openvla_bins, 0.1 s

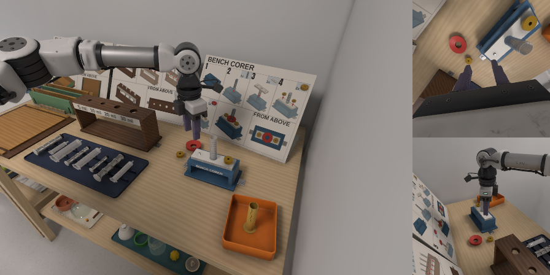R -44 -19 683, 2 80 60, 53 51 -68, 45. Base. Camera 529, -1 -80 -60

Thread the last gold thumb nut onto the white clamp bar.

119 135 141 128 97 105 104 128 128 128
